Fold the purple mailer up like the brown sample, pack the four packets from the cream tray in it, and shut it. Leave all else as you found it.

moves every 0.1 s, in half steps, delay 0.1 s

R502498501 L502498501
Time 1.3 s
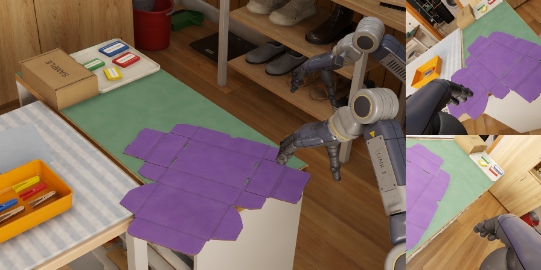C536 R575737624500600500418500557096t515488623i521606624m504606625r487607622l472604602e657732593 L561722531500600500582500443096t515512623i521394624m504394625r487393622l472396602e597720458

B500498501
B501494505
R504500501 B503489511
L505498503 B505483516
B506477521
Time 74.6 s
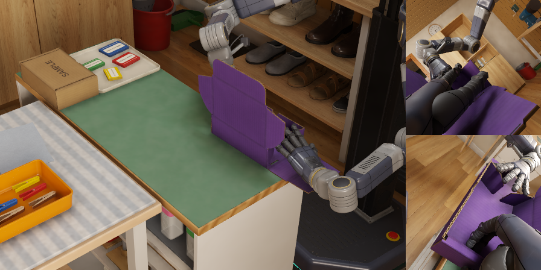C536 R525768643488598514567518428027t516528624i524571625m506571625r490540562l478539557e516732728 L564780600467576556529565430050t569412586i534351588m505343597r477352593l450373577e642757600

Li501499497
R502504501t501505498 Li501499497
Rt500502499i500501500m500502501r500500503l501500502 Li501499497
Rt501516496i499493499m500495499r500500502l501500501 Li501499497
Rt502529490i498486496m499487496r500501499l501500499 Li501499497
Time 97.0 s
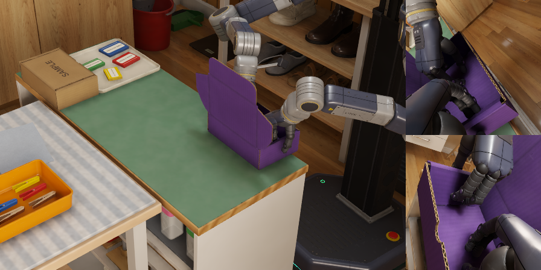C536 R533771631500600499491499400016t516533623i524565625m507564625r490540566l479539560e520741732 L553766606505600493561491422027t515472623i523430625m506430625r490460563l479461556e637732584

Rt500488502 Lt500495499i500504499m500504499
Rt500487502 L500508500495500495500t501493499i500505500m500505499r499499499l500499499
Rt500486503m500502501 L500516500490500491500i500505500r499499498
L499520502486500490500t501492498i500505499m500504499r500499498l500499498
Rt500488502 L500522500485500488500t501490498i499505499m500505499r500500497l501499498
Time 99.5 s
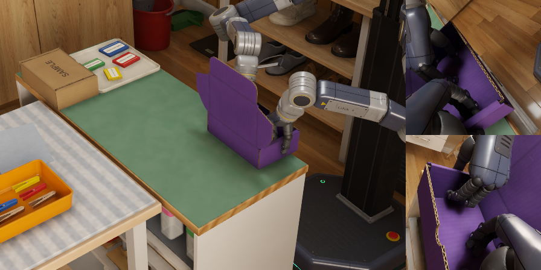C536 R533771631500600499491499400029t514526625i524571626m506567626r490540566l478539559e520740732 L553768605513598483560479423009t515466623i523442623m506442622r490457557l479459552e634729583

Rt500495501i500498500 Lt503475489i499508497m500507497
Ri500497500m500499500 Lt501491497i500502499m500501499r500500501
Rt500497501i500495500 Lt500502500i501498500m500497500l500500501
Ri500494499m499498499 L497500505t500503500i500496501m500496501
Rt501499500i499493498 Lm500497501
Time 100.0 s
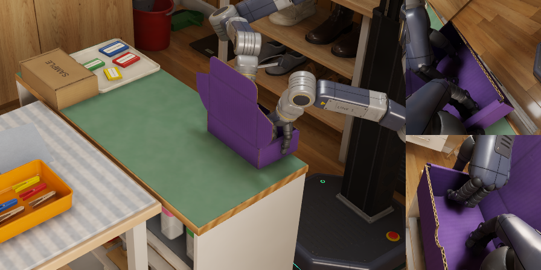C536 R533771631500600499491499400029t514525625i525571627m507566626r490540566l478539559e520740732 L553768606513598483560479423010t515468623i523443623m506442621r490457557l478459552e633729583

Rt501499500i499494498 Li500499501m500499501
Rt501499500i499498500 Lt500498500i500501500
L502500499503500503500
Rt501499500 L504500493511500507500
Rt501500501 L506496493514500510500t500497499
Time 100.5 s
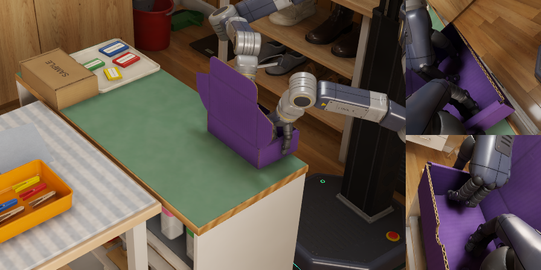C536 R533771631500600500491500400023t515527624i524564626m506565625r490540566l478539559e520740732 L553768606511598486560482422014t515469624i523441623m506440623r490457558l478459552e634730583

L506490491515500512500t500497499
L507492489521498516500t500497499r500501500
Rt501500500 L507494489524498519500t500501500r500501501l501500501
L507496489526500519500t500503501i500498501m500498501r500502503
Rt501501500 L507498489524500519500r500501502l500500502
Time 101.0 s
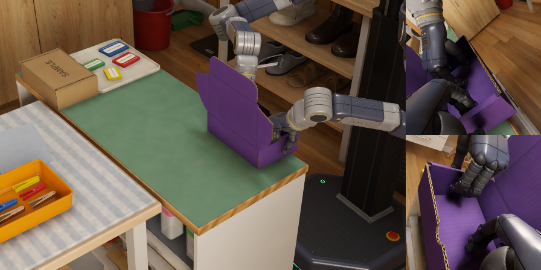C536 R533771632500600500491500400023t515527625i524564626m506565625r490540566l478539559e520740732 L554766605496600504561506421012t515467623i523440624m506440623r490457558l478459553e641737586

L506500493515500512500i501499500m500499500r500501502l500501501
hold
Rt501502500i500501499 Li500502499
Lt500497501i500497501m501497502r500502506l501501505
Rt501503500 Lt500496501r500501506
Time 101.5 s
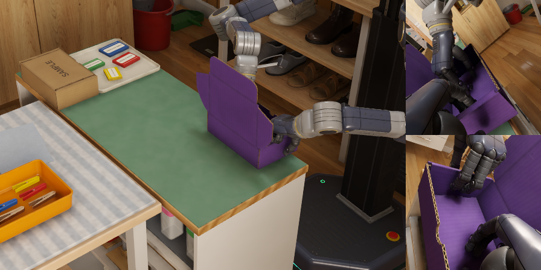C536 R533771632500600500491500400022t515527624i523565625m506565625r490540566l478539559e520740732 L555765604489598514560518422017t515470624i524438624m506437624r490459561l478460554e645742588

Lt500496500m500498501
Lt500494500
Ri500500501 Lt500494500r500500501
Rt502504500
Lt500495500
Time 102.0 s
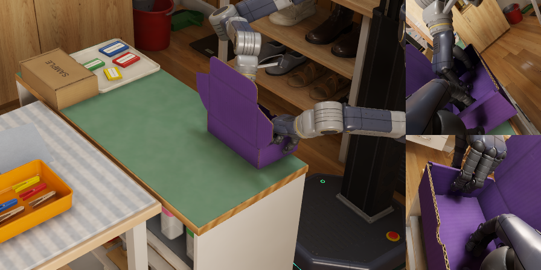C536 R533771632500600500491500400023t514528624i524565625m506565625r490540566l478539559e520740732 L555765604489598514561518422013t515462625i524435625m506435625r490460565l479461559e645742588

Ri500499500
Lt500491497i499505499m500505499r500499500
Rt503504500 Lt502478490i498513497m500512496r500499498l500500498
Rt503505500 Lt504466481i497519493m499517492r500500497
Lt505465479i498518493m499517492r500500497l501500497
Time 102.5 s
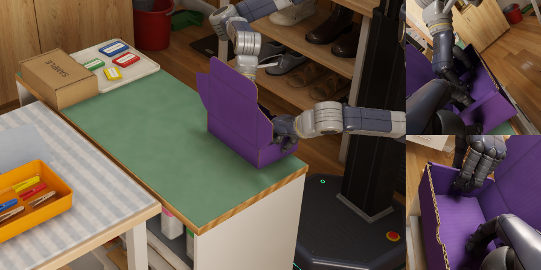C536 R533771632500600500491500400022t515528625i524565625m506565625r490540566l478539559e520740732 L555765604489598514561518422005t515458624i523437625m506437625r490459564l479461558e645742588

Lt505464479i498518493m499517492r500500497
Ll501499498
Lr500500497l500500498
Ll500500498
hold
Rt502505499 Lt504467482i497516494m499515493r500499497l500499498
L499506502t503474487i498512496m499511495l500499498
L499510502t502479491i498509497m500509497l500499498
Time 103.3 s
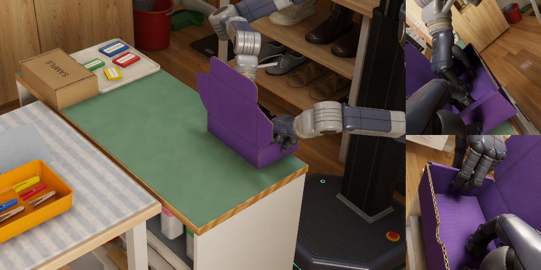C536 R533771632500600500491500400022t515528625i524564625m506565625r490540566l478539559e520740732 L555765604489599513560517422003t515457624i524439625m506439624r490459559l479460554e645742588

L499516502t502483493i499508498m500507498r499499497l500499498e502500501
L499520502t502485494i499506498m500506498
Rt503505499 L500524500t501487495m500505498l500499499
L500528500t501488495i499506498
Lt501489496i499505499m500505498
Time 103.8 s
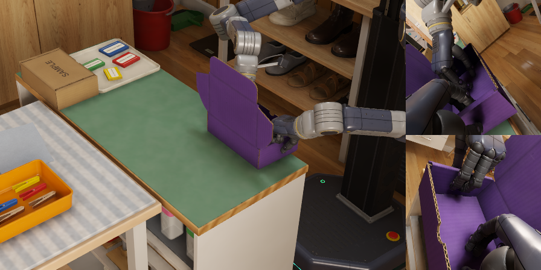C536 R533771632500600500491500400021t515529625i524565625m506565625r490540566l478539559e520740732 L555766604488598513560518422004t516458624i524438625m506438625r489457557l478459551e645742588

Lt501489496
Lt501490497m499504499
Li499504499
hold
hold
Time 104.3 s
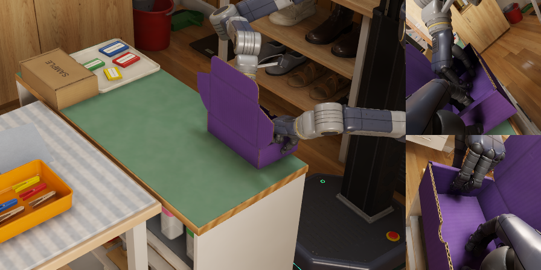C536 R533771632500600500491500400021t515529624i524565625m506565625r490540566l478539559e520740732 L555766604487598513560518422005t516459624i523438625m506438625r489456556l478458551e645742588

L500518500t500491497i500503499m500503499
L499508502t500496499i500501500m500501500
L500496500t500501500i500499500m500499500r500499500
L502488501t500502500i500498500m500498500r500499500
L502488501t500503500i500497500m500497500r500500501
